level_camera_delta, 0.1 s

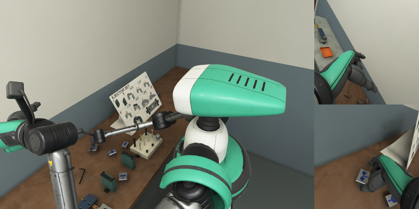R -384 880 841, -41 91 3, 1 -3 100, 45, tips 15 6 124, 15 88 126, 6 44 75, -10 40 66, -22 39 59. L -366 310 395, -41 21 89, 87 -18 45, 72, tips 15 12 123, 16 -105 124, 6 -43 75, -10 -40 66, -21 -39 60. Base. Camera 1789, 0 57 82, 100 0 0

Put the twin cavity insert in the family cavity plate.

R501501501500499500499t500501500i500499500m500500499r500500500l500500500 L500500500500500500499t500500500i500500500m500500500r500500500l500500500 B500500500
